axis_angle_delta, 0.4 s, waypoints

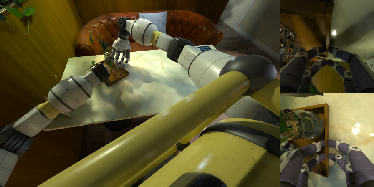R 927 -295 24, -6 33 -94, 17 -93 -34, 4, tips 30 -16 232, 29 14 231, -29 14 231, -29 -16 232. L 893 -72 48, 78 3 -63, -18 97 -18, 3, tips 29 14 234, 29 -14 234, -29 -9 233, -29 10 233. Camera 132 -38 688, 50 -31 -81, -52 -85 0

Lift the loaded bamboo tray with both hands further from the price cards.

right position: 0.0 -0.1 1.0; rotation: 0.98 0.19 -0.05 0.3; gripper: 0.0; thumb: 0.0 1.4 -0.6; index: 0.0 -2.1 -1.0; middle: 0.0 -2.1 -1.0; ring: 0.0 2.4 -1.1
left position: 0.0 0.0 1.0; rotation: 0.87 0.41 0.27 0.3; gripper: 0.0; thumb: 0.0 -1.8 -0.8; index: 0.0 2.6 -1.2; middle: 0.0 2.2 -1.1; ring: 0.0 -2.2 -1.1
